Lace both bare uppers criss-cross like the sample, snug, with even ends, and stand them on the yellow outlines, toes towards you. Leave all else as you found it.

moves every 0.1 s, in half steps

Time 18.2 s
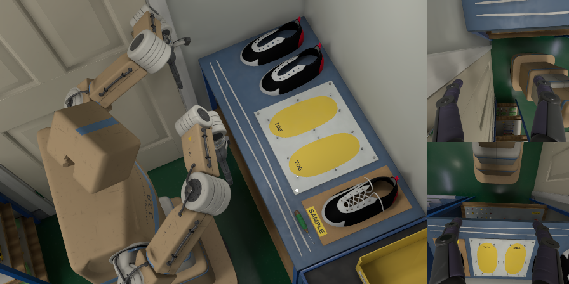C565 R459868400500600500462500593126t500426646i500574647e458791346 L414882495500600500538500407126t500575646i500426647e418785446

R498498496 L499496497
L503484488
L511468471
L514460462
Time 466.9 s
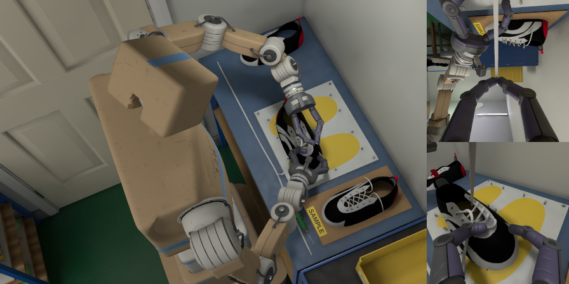C565 R531902418535546582589512455034t500474630i500525631e483853312 L530866414535530411593500536000t500506648i500491649e453824487

L500490493
L500490493
L500490493
L500488493
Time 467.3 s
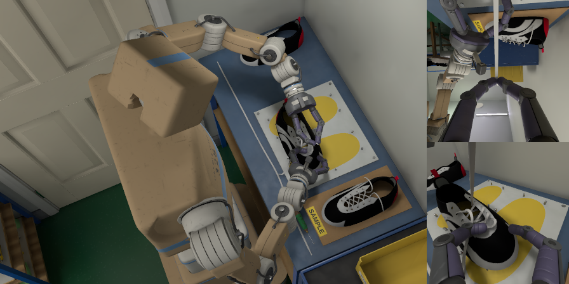C565 R531902418535546582589512455034t500474630i500525631e483853312 L531865413535530411593500536000t500506648i500491649e453823487

L498498499
hold
hold
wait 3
L497500501
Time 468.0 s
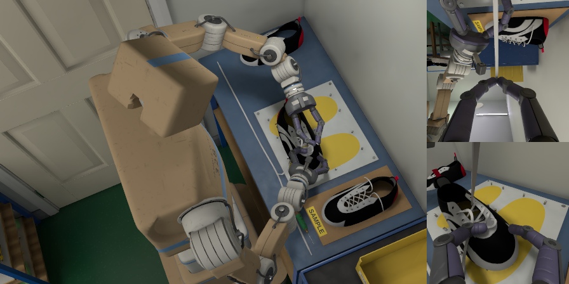C565 R531902418535546582589512455034t500475630i500525631e483853312 L531865414535530411593500536000t500506648i500491649e453823487

L496502502
Rt500499501
L497498501
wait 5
L497498501
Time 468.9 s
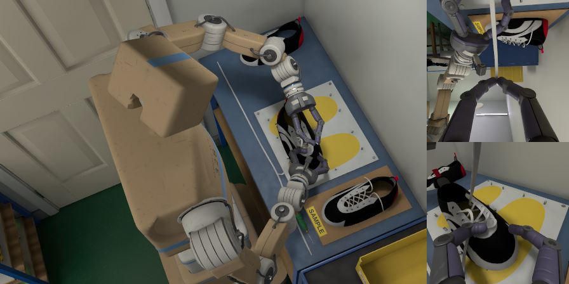C565 R531902418535546582589512455034t500474630i500525631e483853312 L531866414535530411593500536000t500506648i500491649e453823487

Rt500499501
hold
hold
R492488490
R488474485
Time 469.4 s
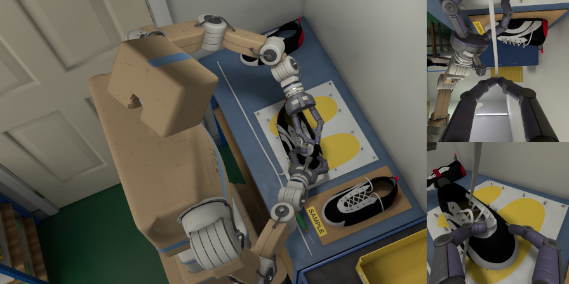C565 R531902418535546582589512455034t500474630i500525631e482853311 L531866414535530411593500536000t500506648i500491649e453823487

R489466487
R492466490499496497500t500506500i500495500 L497496498
R480458476495470481500t500503499i500497499 L496494502
R462446455489440460500t500504499i500496500 L495492509
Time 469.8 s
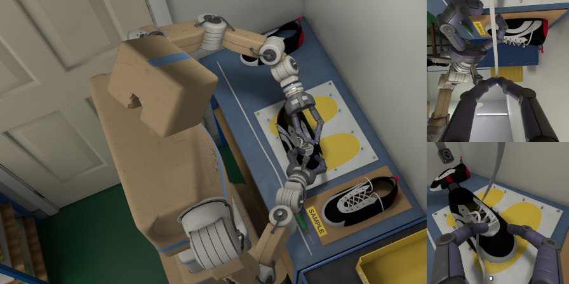C565 R528895415531546583592507462028t500477631i500522630e483852305 L530865415535530411593500536000t500506648i500491649e453823488

R449444441488418443500t500500499i500498499 L489486522
R449448441489410430500t500502500i500498500 L482478538
R458454451495418420500t500500499i500498499 L475472553499502502500
R466458463501430414500t500501500i500499500 L476470555
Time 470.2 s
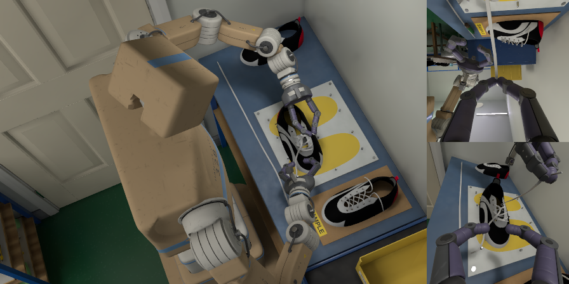C565 R518884404503546589590460518025t500479630i500520630e498842289 L528862422535530411593500536000t500506648i500491649e449821493

R477466476507442408500i500497499 L479476546
R487474490511456406500t500499501i500501501e515480479 L485484528
R497480501514466401500t500501500i500501501 L490490513
R506484509518476398500
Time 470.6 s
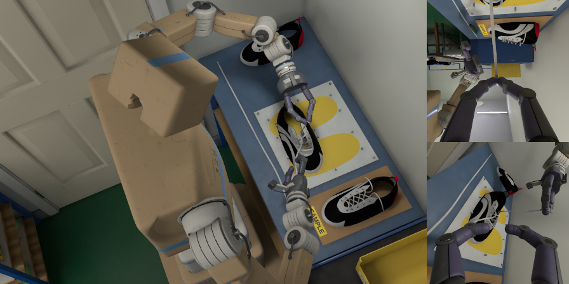C565 R515879401502541591536414538025t500478630i500520630e501837284 L525859429534530411593501536000t500506648i500491649e446818497

R511490516518482398500t500501500
R513492522518488398500
R516492528517496396500
R515494533520502395500
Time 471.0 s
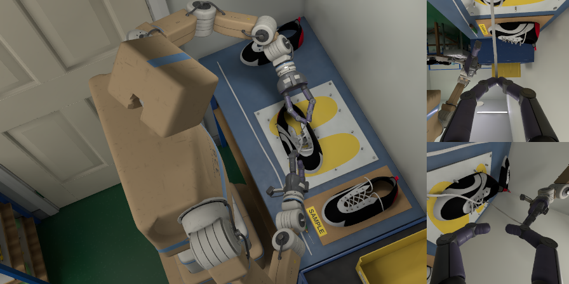C565 R519877406517523596466410528024t500479630i500520631e495842286 L525859429534530411593501536000t500506648i500491649e446818497

R516492538522508394500
R513488543524516395500
R508482552527528399500
R502476555528536405500
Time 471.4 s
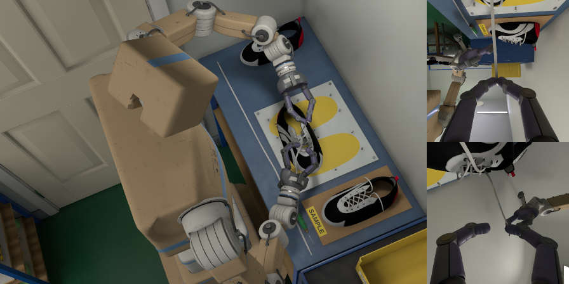C565 R523874415532489594415453524024t500479630i500520631e487850302 L525859429534530411593501536000t500506648i500491649e446818497

R495472551527540421500
R491472541525538440500
R488482523515524467500
hold
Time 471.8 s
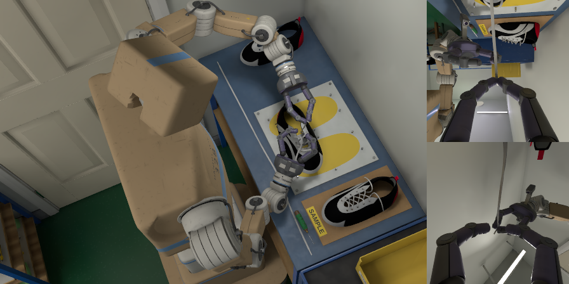C565 R522869423541460582409487539024t500479630i500520631e476853328 L525859429534530411593501536000t500506648i500491649e446818497

R500498496503504499500
hold
hold
R498498499
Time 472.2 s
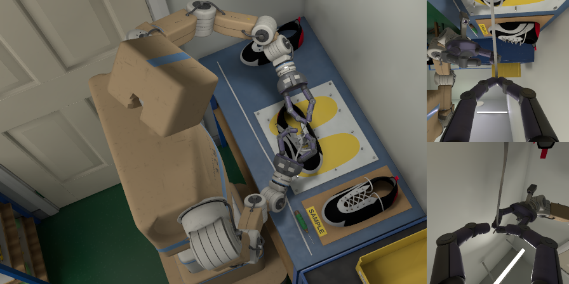C565 R522868423542458580410488541024t500479630i500520631e475852330 L525859429534530411593501536000t500506648i500491649e446818497

hold
hold
hold
L499498495
hold
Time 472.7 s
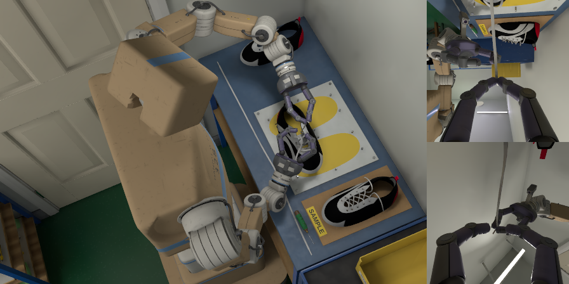C565 R522868423542458580410488541024t500479630i500520631e475852330 L525859429534530411593501536000t500506648i500491649e446818497

hold
L499496497
hold
R503494502502500504500
R510492511504498512500
R515490521505498515500t500505500i500495500
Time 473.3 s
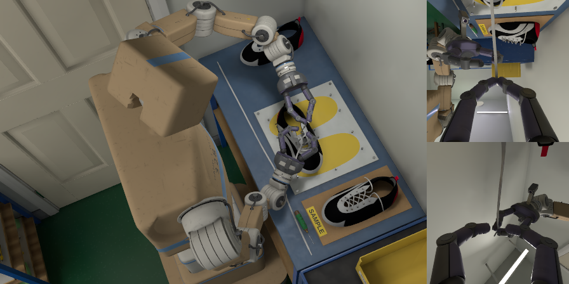C565 R523868424544458580410484541024t500479630i500520631e475852331 L525859429534530411593501536000t500506648i500491649e447818497

R515490526
R511492521i500495500
R505494508t500503500i500495500
Ri500495500
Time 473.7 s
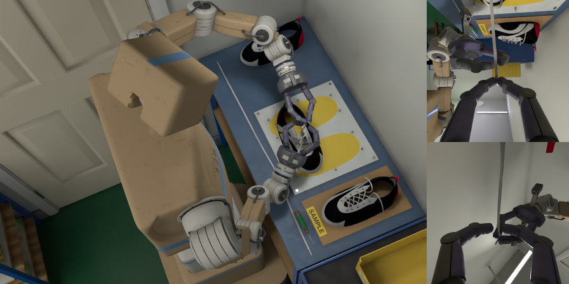C565 R526867429545459579411480540012t500485630i500514631e476851335 L525859429534530411593501536000t500506648i500491649e447818497

Rt500503500i500495500
Rt500503500i500495500
Rt500504500i500495500
Rt500504500i500495500
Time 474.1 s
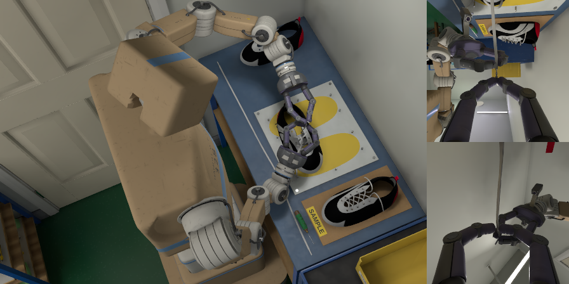C565 R526867429545459579411480540003t500489630i500508631e476851335 L525859429534530411593501536000t500506648i500491649e447818497

Rt500504500i500495500
Rt500504500i500495500
Rt500505500i500494500
Rt500505499i500494499
Rt500501499i500497498
Rt500504496i500493495
Rt500506495i500490493
Rt500507496i500489493
Rt500507496
Lt500488494i500518491
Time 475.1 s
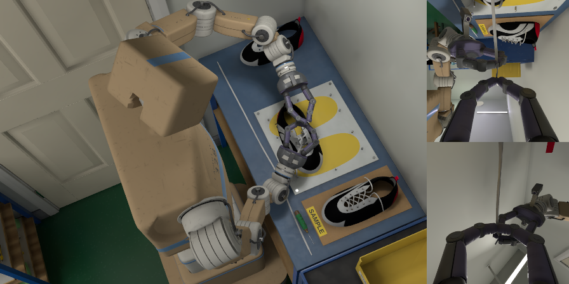C565 R526867429545459579411480540000t500492631i500505632e476851335 L525859429534530411593501536000t500506648i500491649e447818497

Lt500498497i500508495
Lt500509498i500495497
Lt500512498i500491498
Lt500512499i500489499
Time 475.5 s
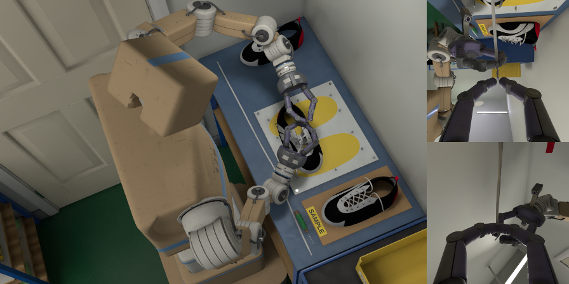C565 R526867429545459579411480540000t500492631i500505632e476851335 L525859429534530411593501536008t500513646i500489646e447818497

Lt500506500i500492500
Li500497500
hold
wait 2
L493490503
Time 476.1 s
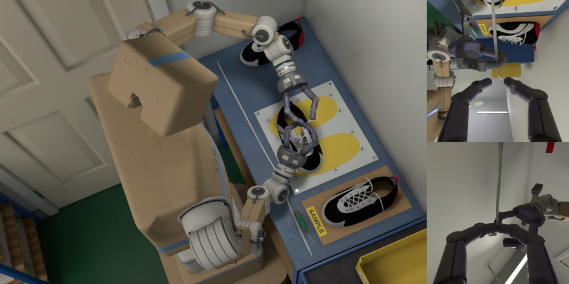C565 R526867429545459579411480540000t500492631i500505632e476851335 L525859429534530411593501536021t500519646i500482646e447818497

L487474513
R499498497500498500500 L485474528501500503500
R498502496497492501500 L488490542503498507500
R498516492489468503500 L497520547511490523500
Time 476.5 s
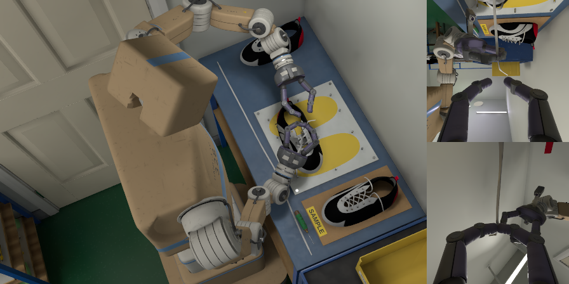C565 R525868429543460581410480538000t500492631i500505632e477851334 L523856435534531411593502536021t500519646i500482646e444816500

R498540485476430504500 L507552546523478547500
R500556477461412514500 L514574546531470564500
R500554474447420526500 L516580547535468566500
R494540480436440540500 L515580549536466564500
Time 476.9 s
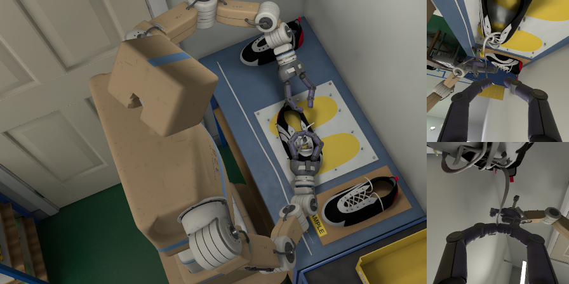C565 R524878426500483599404473495000t500492631i500505632e500846320 L525870445531560426579527555021t500519646i500482646e450811499

R487528483424462552500 L514582551539466563500
R483514485422484558500 L509562538532474548500
R484504488427502561500e560446475 L504526516519486523500
R484494492433518564500 L498504503
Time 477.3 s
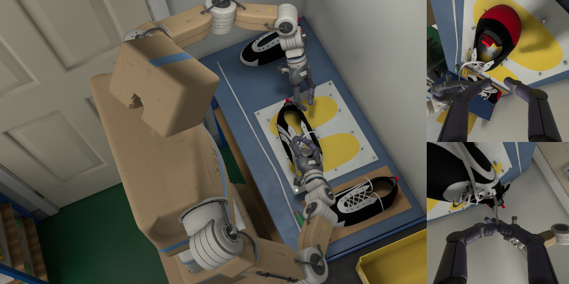C565 R521883424483528594424435505000t500492631i500505632e516834310 L528884454520581445556536574021t500519646i500482646e462807490

R483486497438536567500
R484480500444548569500
R487480499451556569500
R489480498459560567500
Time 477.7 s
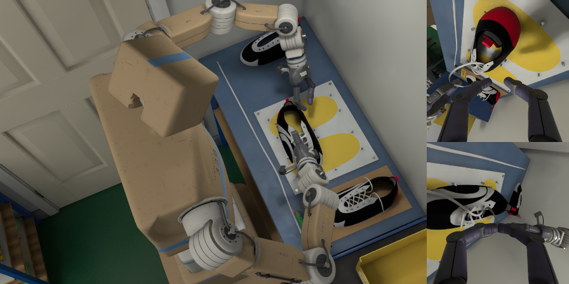C565 R519881423489556582471419551000t500492631i500505632e519831311 L528884454520582446556536575021t500519646i500482646e463807490

R490480501465564568500
R492480502471568567500
R492482502478572566500
R492486502485574563500e485512524
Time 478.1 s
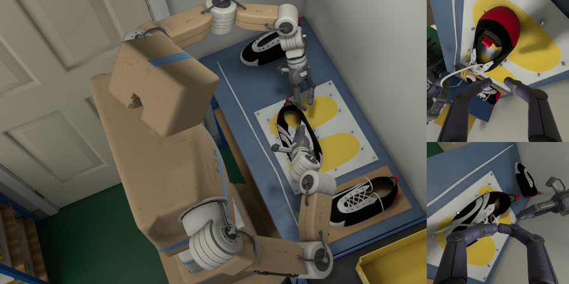C565 R517878423496568573537433564000t500492631i500505632e518833316 L528884454520582446556536575021t500519646i500482646e463807490

R493488500492574563500
R495490501498574564500
R495496501505574564500
R497498501512576564500
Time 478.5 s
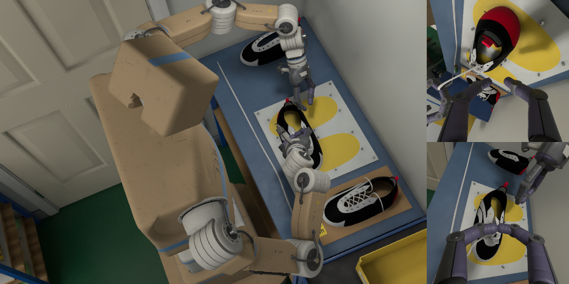C565 R517877424503569572587463532000t500492631i500505632e512838318 L528884454520582446556536575021t500519646i500482646e463807490

R499502502519578561500
R499504502527574559500
R500508500535572561500e414546468
R501510498543570564500e404542469
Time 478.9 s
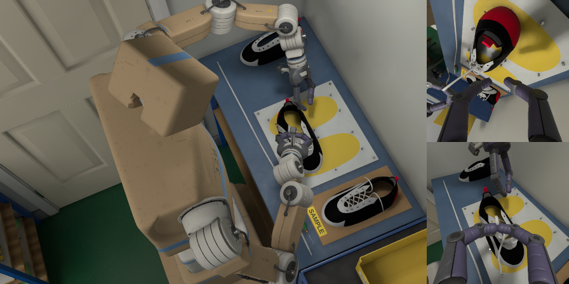C565 R517878425514559579597506478000t500492631i500505632e496848313 L528884454520582446556536575021t500519646i500482646e463807490

R503514499552570565500e390538480
R504518500554566557500
R504520500552562548500
R503516502545552537500
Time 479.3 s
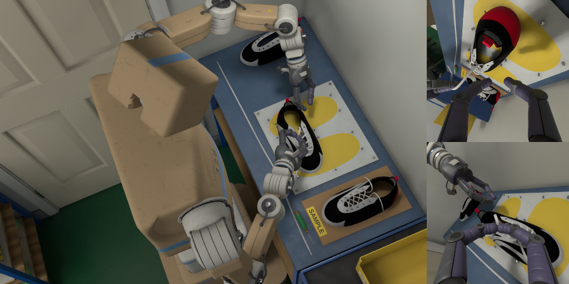C565 R518881425533538586566556450000t500492631i500505632e473854312 L528884454520582446556536575021t500519646i500482646e463807490

R500512504537538520500
R496508507524520496500
R494506506512504472500 L499498497
R495502509503492453500
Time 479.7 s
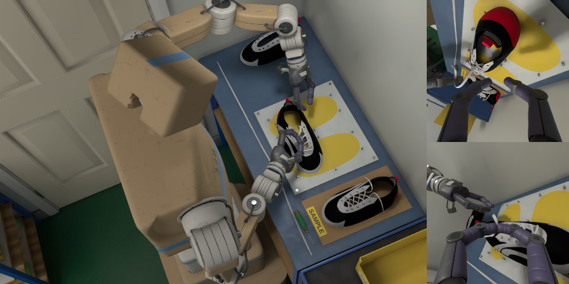C565 R518883427546522586558566452000t500492631i500505632e464855316 L528884454520582446556536575021t500519646i500482646e463807490

R495498509494480438500
R492496509486470423500
R492496509480466413500
R491496511477462407500e590486491
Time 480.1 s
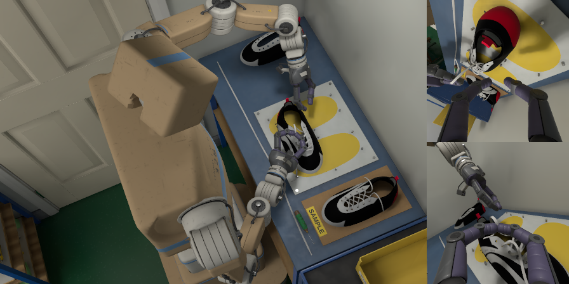C565 R517883429537509592589524462000t500492631i500505632e473854315 L528884454520582446556536575021t500519646i500482646e463807490

R488494512473458402500
R488496509471458405500
R485496509473462411500
R482496510477466423500
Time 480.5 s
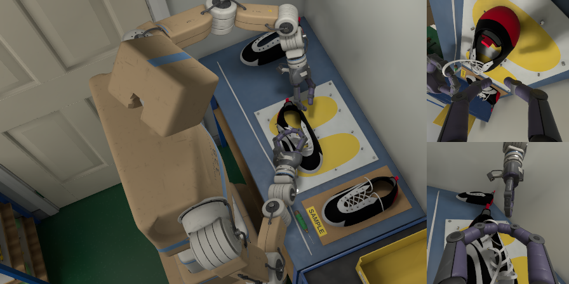C565 R514883432516511598589455491000t500492631i500505632e491850313 L528884454520582446556536575021t500519646i500482646e463807490

R479496511481472435500
R477502511485478451500
R473506509492486471500
R473506507497494486500
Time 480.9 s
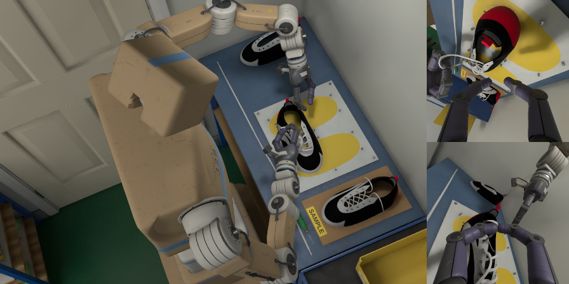C565 R510884435505518598568427510000t500492631i500505632e498847315 L528884454520582446556536575021t500519646i500482646e463807490

R476506504499498495500
R482506503
hold
hold
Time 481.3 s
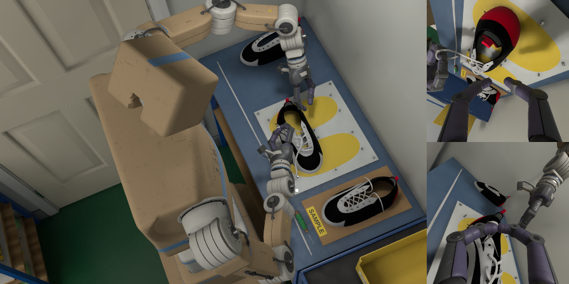C565 R506885436505518598566425511000t500492631i500505632e496848316 L528884454520582446556536575021t500519646i500482646e463807490

hold
R500498500505492489500
R500502500509486473500
R501504503515478460500
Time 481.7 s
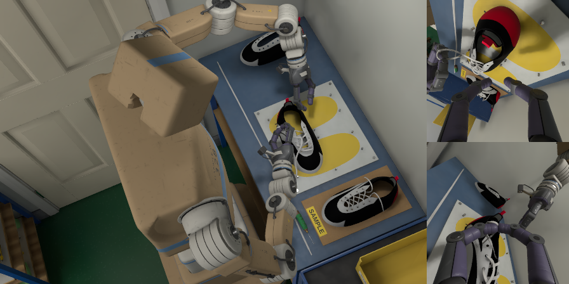C565 R506885436501515599558420512000t500492631i500505632e498847317 L528884454520582446556536575021t500519646i500482646e463807490

R499506502518474455500
R501504503517476457500
R502504501514480462500
R500502500508486475500
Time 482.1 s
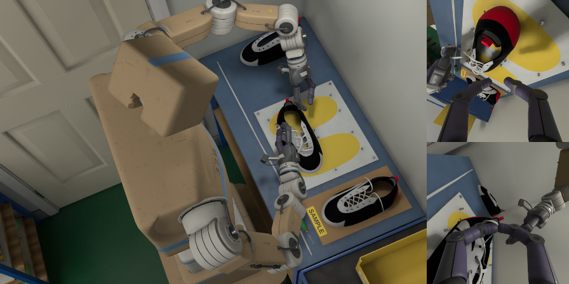C565 R506887437488506599530405509000t500492631i500505632e501845324 L528884454520582446556536575021t500519646i500482646e463807490

R498500499503492488500
hold
hold
R499496497500500500500
hold
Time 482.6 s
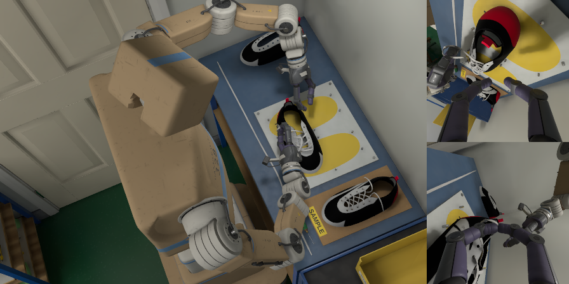C565 R506887437485505599524403509000t500492631i500505632e502844325 L528884454520582446556536575021t500519646i500482646e463807490

hold
R497498498
hold
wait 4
R496490500
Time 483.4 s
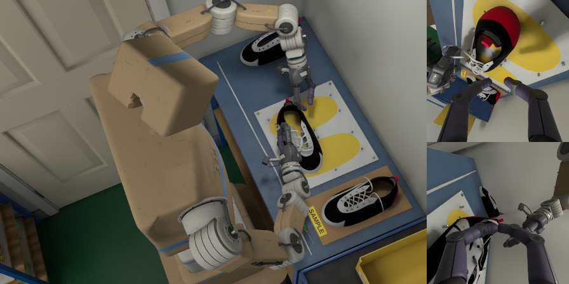C565 R506887437485505599524403509000t500492631i500505632e502844325 L528884454520582446556536575021t500519646i500482646e463807490

R494486499
R496488500
hold
hold
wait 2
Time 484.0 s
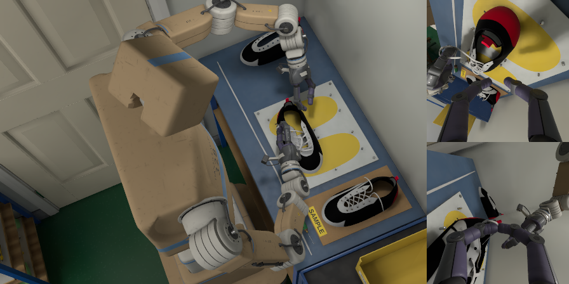C565 R506886438485505599524403509000t500492631i500505632e502844325 L528884454520582446556536575021t500519646i500482646e463807490

R495498504
R491500511
R493508507
R498512499
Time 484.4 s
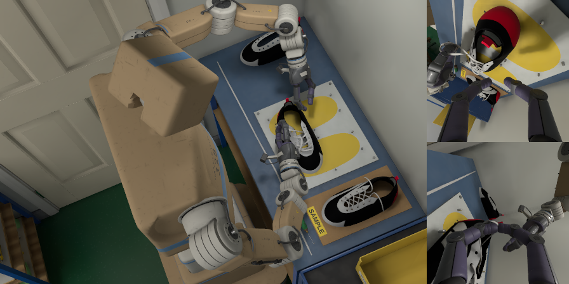C565 R505887439485505599524403509000t500492631i500505632e501844327 L528884454520582446556536575021t500519646i500482646e463807490

R505510489
R507504485
R506500487
R504496490
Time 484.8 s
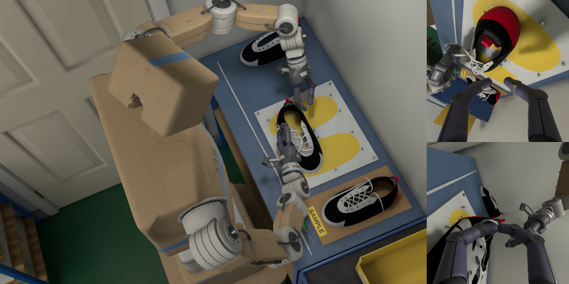C565 R506888437485505599524403509000t500492631i500505632e501844327 L528884454520582446556536575021t500519646i500482646e463807490

R501496494
hold
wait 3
R499498495
hold
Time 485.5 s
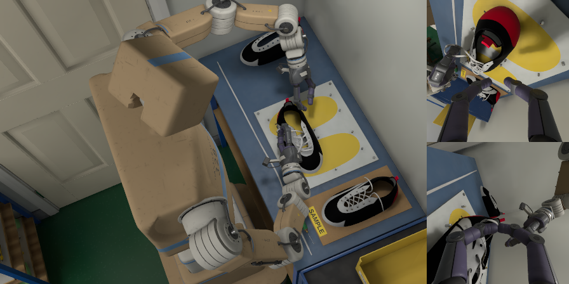C565 R506888437485505599524403509000t500492631i500505632e501844326 L528884454520582446556536575021t500519646i500482646e463807490

hold
R501498498
R503500499
R504504500
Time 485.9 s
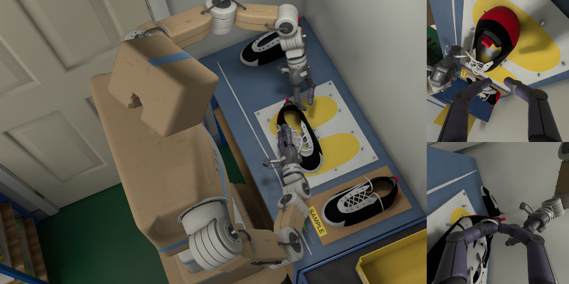C565 R507889437485505599524403509000t500492631i500505632e501844326 L528884454520582446556536575021t500519646i500482646e463807490

R507508497
R508510495
R505508496
hold
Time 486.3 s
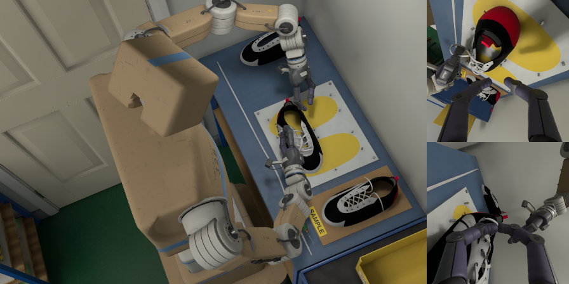C565 R508891436485505599524403509000t500492631i500505632e501844329 L528884454520582446556536575021t500519646i500482646e463807490

hold
R498496496
hold
hold
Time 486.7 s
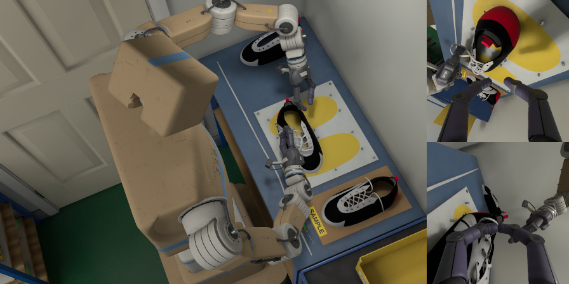C565 R508891436485505599524403509000t500492631i500505632e500844329 L528884454520582446556536575021t500519646i500482646e463807490

hold
hold
hold
R501496498
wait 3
R502502489
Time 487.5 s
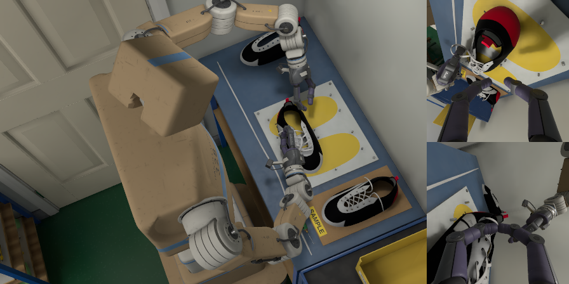C565 R509891436485505599524403509000t500492631i500505632e501844329 L528884454520582446556536575021t500519646i500482646e463807490

R504508482501502503500
R506510483501502505500
R505508489499504509500
R503506495499506513500
